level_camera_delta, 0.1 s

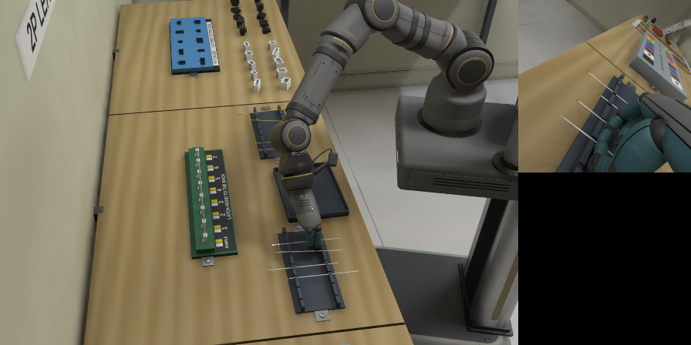R 107 835 811, 15 99 2, 8 0 -100, 0, tips 15 33 90, 17 42 91, 5 36 59. Base. Camera 1647, 0 63 78, 100 0 0

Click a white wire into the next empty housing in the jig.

R499491500t500503498i500497498m500500498 B500500500
